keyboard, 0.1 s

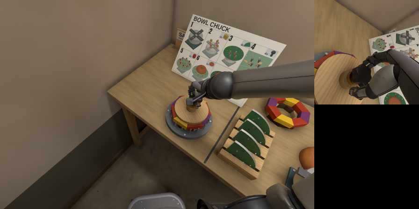R 142 454 349, 0 100 -1, -16 1 99, 53, tips 12 6 104, 20 72 105, 5 72 105, -9 34 55. Base. Head -6 54. Camera 1451, 0 81 58, 100 0 0

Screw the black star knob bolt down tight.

> r1 w1 q5
